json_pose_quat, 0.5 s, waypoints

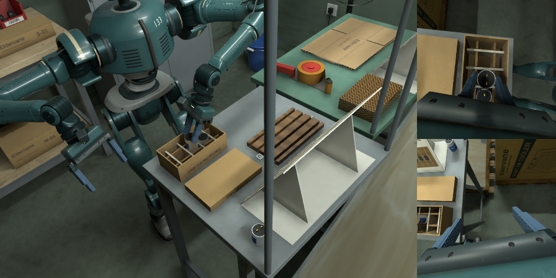R 435 -334 181, 48 17 -86, 32 -95 -1, 110. L 393 -38 101, -2 -44 -90, -100 5 0, 38. Base. Camera 1169 -436 890, -63 37 -69, 59 80 -11
{"right": {"position": [0.435, -0.334, 0.181], "rotation": [0.047, -0.953, -0.156, -0.257], "gripper": 0.110}, "left": {"position": [0.393, -0.038, 0.101], "rotation": [0.164, 0.670, -0.707, 0.156], "gripper": 0.038}, "base": [0.000, 0.000, 0.000]}

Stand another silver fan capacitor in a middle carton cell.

{"left": {"position": [0.393, -0.039, 0.069], "gripper": 0.028}}
